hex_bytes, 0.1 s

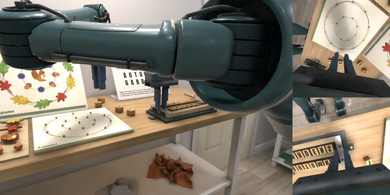R 55 192 643, 1 100 0, -85 1 -53, 17. L -149 115 605, 2 100 1, -74 1 67, 18. Base. Camera 234, 0 25 97, 100 -2 0

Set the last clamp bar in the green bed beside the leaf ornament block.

804805800800800800B5E800800800800800800D6B800800800
